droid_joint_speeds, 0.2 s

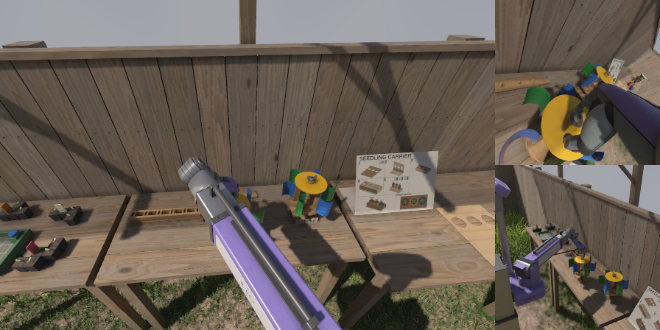R joints -26 98 69 -37 -97 85, 600 153 262, 0 1 -100, 45 -89 -1, 26, tips 15 15 122, 16 76 123, 7 36 87, -9 32 78, -18 32 70. Torso joints 704. Base. Camera 41 160 875, 77 -12 -63, -15 -99 0

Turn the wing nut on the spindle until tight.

[0.01, 0.02, -0.066, 0.00, -0.01, -0.02, 0.69, 0.000, 0.000, 0.000, -0.002, 0.012, -0.001, 0.000, 0.000, 0.000, 0.000, 0.000, 0.000, 0.000, 0.000, 0.000, 0.000, 0.000, 0.000, 0.00]
